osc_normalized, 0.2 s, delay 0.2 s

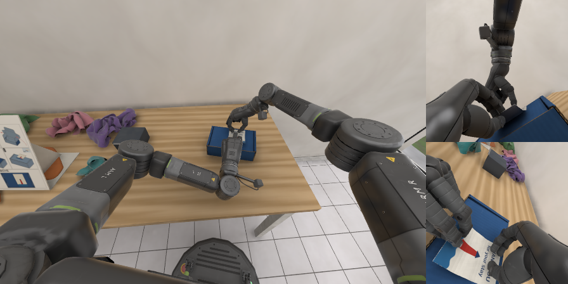R 613 -9 884, 0 1 -100, 12 99 1, 15, tips 16 34 122, 23 63 124, 6 64 123, -10 41 60, -21 40 54. L 527 -12 898, 86 -1 -51, -51 1 -86, 0, tips 15 -40 124, 23 -55 125, 6 -55 125, -10 -42 56, -22 -42 51. Base. Head 10 45. Camera 101 14 1359, 66 12 -74, 17 -99 -1

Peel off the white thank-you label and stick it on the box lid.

[0.000, 0.000, 0.000, 0.000, 0.000, 0.000, 0.48, 0.001, -0.006, 0.004, 0.000, 0.000, 0.000, 0.000, 0.005, 0.007, 0.000, -0.001, 0.006, 0.002, -0.004, 0.008, 0.000, 0.000, 0.000, 0.000, 0.000, 0.000, 0.55, 0.000, 0.047, 0.000, 0.000, -0.019, 0.000, 0.000, -0.019, 0.000, 0.004, 0.014, 0.019, 0.002, 0.007, 0.021, 0.000, 0.000, 0.000, 0.000, 0.000]
